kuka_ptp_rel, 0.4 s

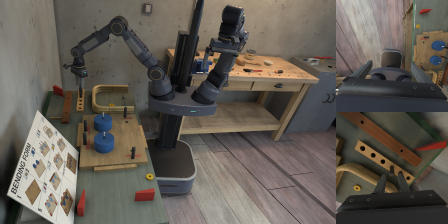R joints 98 27 0 82 4 51 -60, -8 -687 859, 0 0 -100, -65 -76 0, 33. L joints -41 35 -3 42 -15 115 33, 446 21 1259, 0 0 -100, 0 -100 0, 110. Torso joints 497. Base. Camera 1370 -349 1601, -83 17 -54, 9 98 16

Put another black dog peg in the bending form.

R: PTP_REL {A1 0.19, A2 3.60, A3 0.27, A4 0.69, A5 0.55, A6 -4.50, A7 -1.10}
